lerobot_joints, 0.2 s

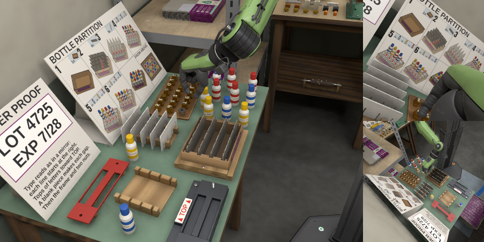R joints -32 52 107 -79 107, 275 -526 146, 0 -15 -99, 17 -97 15, 4, tips 15 33 124, 16 60 125, 6 44 74, -10 40 66. Torso joints 892. Base. Camera 871 25 688, -55 -56 -62, -68 73 -5
{"j1.pos": -31.7, "j2.pos": 52.5, "j3.pos": 106.5, "j4.pos": -79.3, "j5.pos": 106.7, "grip.pos": 4, "thumb_x.pos": 15.0, "thumb_y.pos": 33.2, "thumb_z.pos": 124.3, "index_x.pos": 15.8, "index_y.pos": 60.2, "index_z.pos": 125.2, "middle_x.pos": 6.2, "middle_y.pos": 44.1, "middle_z.pos": 73.8, "ring_x.pos": -10.0, "ring_y.pos": 39.9, "ring_z.pos": 65.9, "t1.pos": 892.4, "forward.pos": 0.0, "left.pos": 0.0, "turn_left.pos": 0.0}

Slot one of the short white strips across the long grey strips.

{"j1.pos": -26.0, "j2.pos": 52.1, "j3.pos": 99.9, "j4.pos": -71.2, "j5.pos": 102.3, "grip.pos": 4, "thumb_x.pos": 14.9, "thumb_y.pos": 33.2, "thumb_z.pos": 124.3, "index_x.pos": 15.7, "index_y.pos": 60.1, "index_z.pos": 125.2, "middle_x.pos": 6.2, "middle_y.pos": 44.1, "middle_z.pos": 73.8, "ring_x.pos": -10.0, "ring_y.pos": 39.9, "ring_z.pos": 66.0, "t1.pos": 892.4, "forward.pos": 0.0, "left.pos": 0.0, "turn_left.pos": 0.0}
